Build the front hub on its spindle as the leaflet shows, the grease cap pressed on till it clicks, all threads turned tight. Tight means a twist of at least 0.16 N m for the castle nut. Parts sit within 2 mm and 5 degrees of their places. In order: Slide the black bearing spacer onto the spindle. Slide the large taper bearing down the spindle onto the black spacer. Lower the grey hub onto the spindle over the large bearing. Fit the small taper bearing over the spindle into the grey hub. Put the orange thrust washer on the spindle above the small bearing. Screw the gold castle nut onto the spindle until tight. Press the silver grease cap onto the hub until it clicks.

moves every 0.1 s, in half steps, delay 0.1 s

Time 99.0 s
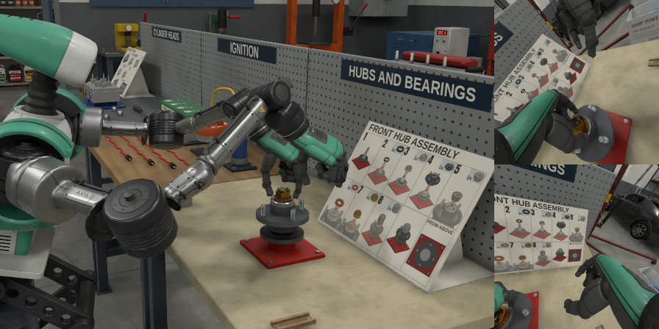C517 R537588517505594533599500484032t515514624i515579626m507543574r490541566l479539559e458582449 L520606550500600501403500524027t515482624i514424626m506457574r490460566l479461559e445587617

L519496523
L537492542e499486509
L547494534
L545496511
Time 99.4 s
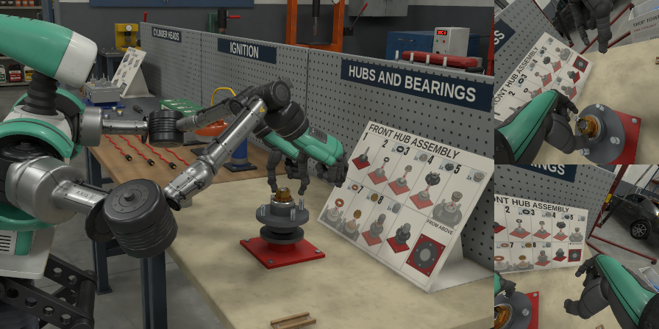C517 R537588517505594533599500484032t515514624i515579626m507543574r490541566l479539559e458582449 L525605556500600501403499525030t516486624i514424626m506457574r490460566l479461559e445586618

L535500485
L526500471
L510500462t503496500
L494500460
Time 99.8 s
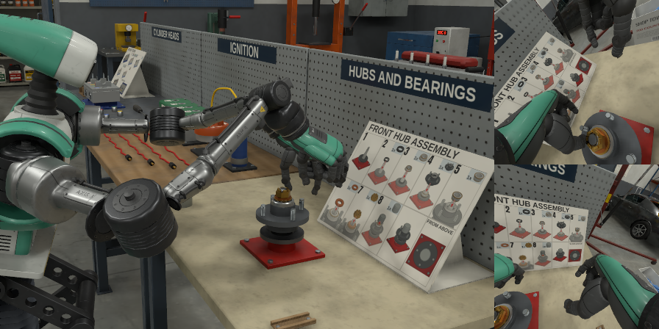C517 R537588518505594533599500484032t515514624i515579626m507543574r490541566l479539559e458582449 L532605554499600501403499525027t511482624i514424626m506457574r490460566l479461559e447583613

L476500464t507501501
L464500471t511503501
L455500482t516506502
L452502492t518512503
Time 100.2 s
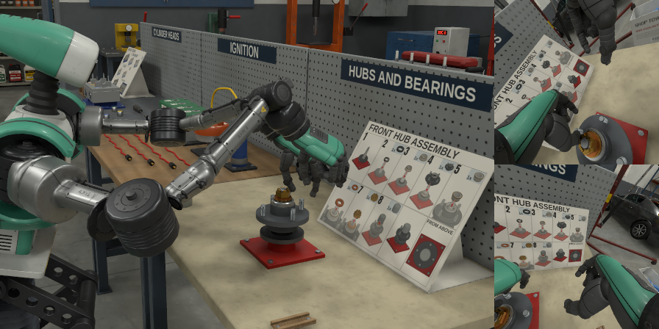C517 R538589518505594533599501484032t515514624i515579626m507543574r490541566l479539559e458582449 L529605550500600501403500525015t502470621i514424626m506457574r490460566l479461559e447583611

L457502505t519519505
L467504514t519527506
L484506519t521535506
L499508520t522542506
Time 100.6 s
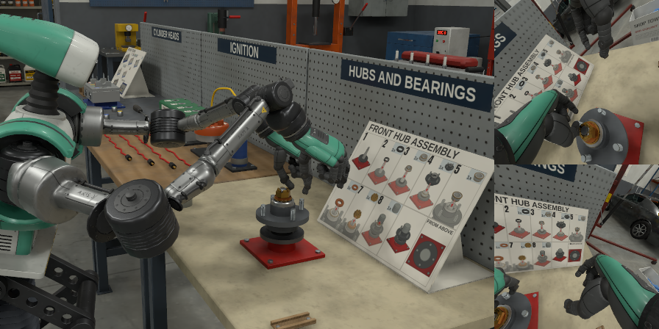C517 R538589517505594533599501484032t515514624i515579626m507543574r490541566l479539559e458582449 L526605554501600501403501525001t511457618i514424626m506457574r490460566l479461559e446585616

L510508511t520547504
L516508498t515549502
L516510481t510549499
L513510465t511542496
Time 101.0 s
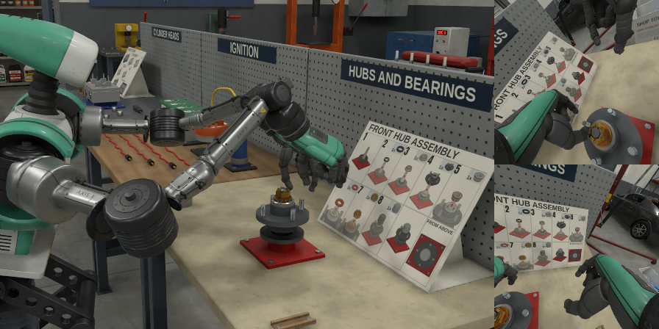C517 R537589518505594533599501484032t515514624i515579626m507543574r490541566l479539559e458582449 L531605557500600501403500524023t521479625i514424626m506457574r490460566l479461559e446584616

L500506453e506490470
L483502449t515523495
L463500452t517515496
L452502456t519512497
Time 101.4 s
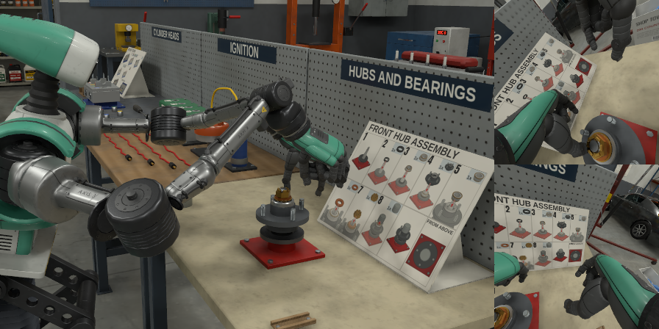C517 R538589518505594533599501484032t515514624i515579626m507543574r490541566l479539559e458582449 L533606553500600501403499525040t505496624i514424626m506457574r490460566l479461559e447582610

L444502470t520511498
L443500483t524513499
L451500499t526516500
L463502509t526518501
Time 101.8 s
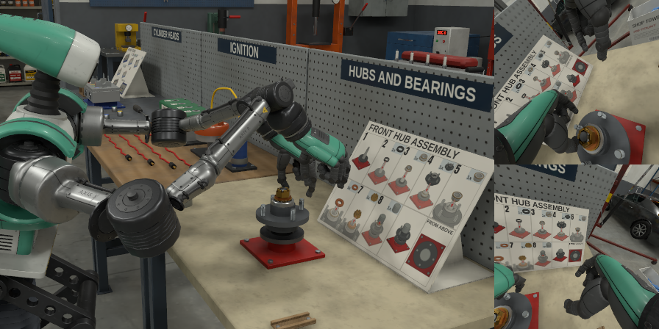C517 R538589518505594533599501484032t515514624i515579626m507543574r490541566l479539559e458582449 L527606552500600501404500526032t499488622i514424626m506457574r490460566l479461559e447584614

L494500525t513497500
L518502532t498487502
L534502522t495486502
L536500506t495489501
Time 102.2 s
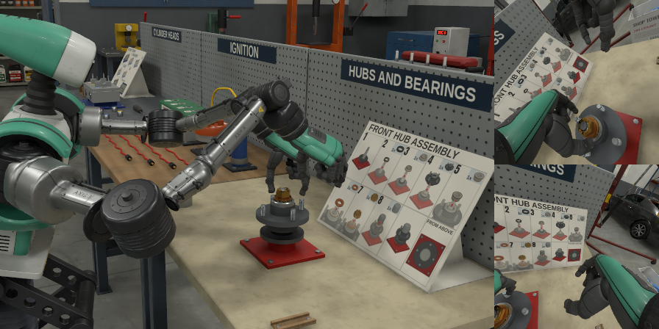C517 R537588517505594534599500484032t515514624i515579626m507543574r490541566l479539559e458582449 L526606555500600501403500525036t520491624i514424626m506457574r490460566l479461559e445586618

L531496486t498491500
L524498472t499492500
L511500462t502490500
L497502456t505492500
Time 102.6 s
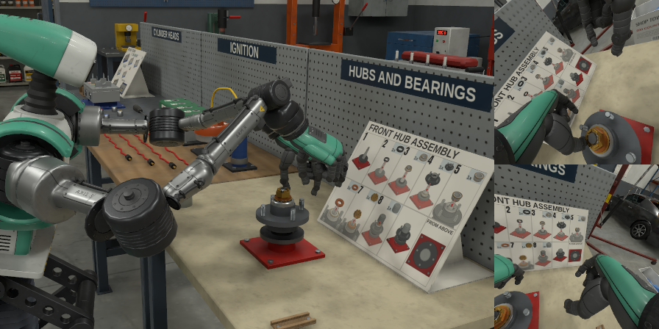C517 R537588518505594533599500484032t515514624i515579626m507543574r490541566l479539559e458582449 L532606554500600501403499525028t510484624i514424626m506457574r490460566l479461559e447584613

L478502463t507497500
L462502471t510503501
L456504491t510509502e495508527
L459504511t507515503
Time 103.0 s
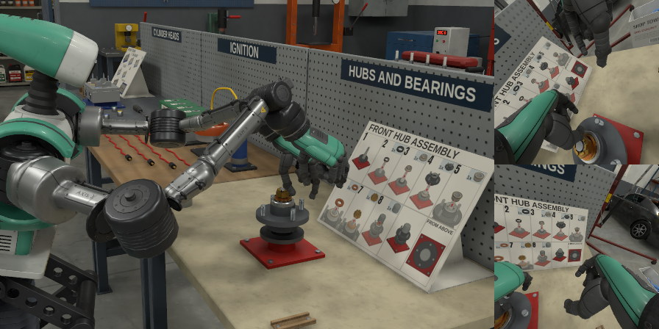C517 R537588517505594534599501484032t515514624i515579626m507543574r490541566l479539559e458582449 L528606547500600501403500525013t516468622i514424626m506457574r490460566l479461559e447584610

L471502530t501514502
L485504540t496514501
L503502537t495508500
L519500534t493504500
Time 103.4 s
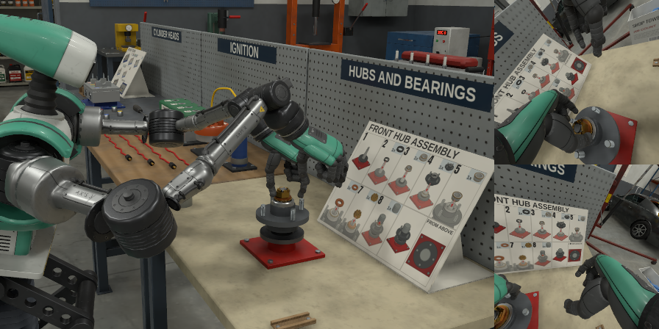C517 R537588518505594533599500484032t515514624i515579626m507543574r490541566l479539559e458582449 L523606553500600501403500524031t521486625i514424626m506457574r490460566l479461559e446585617

L530500519t496498500
L536498504t497494500
L531498486
L524498474t500494500
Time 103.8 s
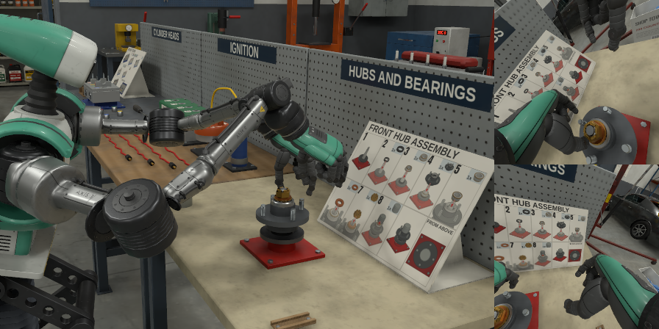C517 R537588518505594533599500484032t515514624i515579626m507543574r490541566l479539559e458582449 L529606556499600501403499525033t513488625i514424626m506457574r490460566l479461559e446585616

L510498464t503492499
L496500459t506494500
L477500461t508497500
L463502469t511502501
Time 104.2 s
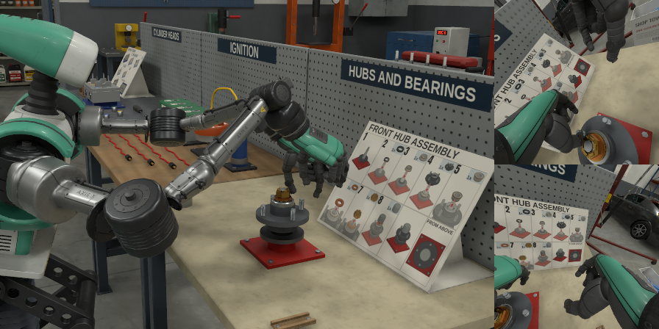C517 R537588518505594533599501484032t515514624i515579626m507543574r490541566l479539559e458582449 L532606551500600501403499525020t507475623i514424626m506457574r490460566l479461559e447583610

L453504488t512509502
L452506507t508516503
L461502532t502515502
L473500542t498511501
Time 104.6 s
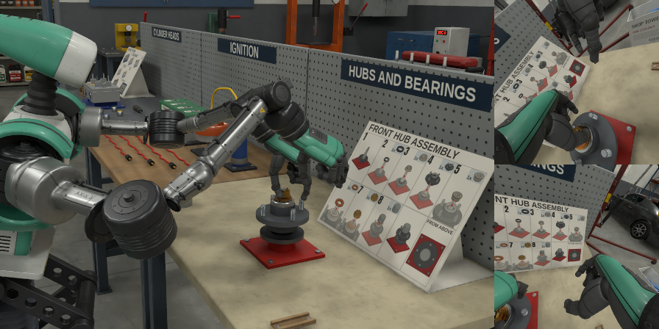C517 R537588517505594534599500484032t515514624i515579626m507543574r490541566l479539559e458582449 L524606548500600501403500525025t521480624i514424626m506457574r490460566l479461559e447585613

L485500529t495502500
L493500509t495498499e497496514
hold
Lt498497500
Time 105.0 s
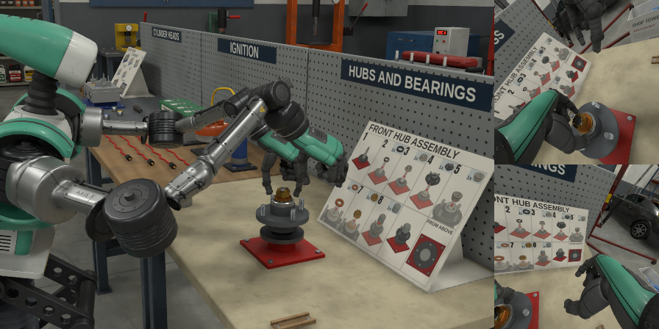C517 R537588518505594533599500484032t515514624i515579626m507543574r490541566l479539559e458582449 L521606553500600501403500525029t516484624i514424626m506457574r490460566l479461559e445587620

L503500503
L517496513
L533492520
L542492514
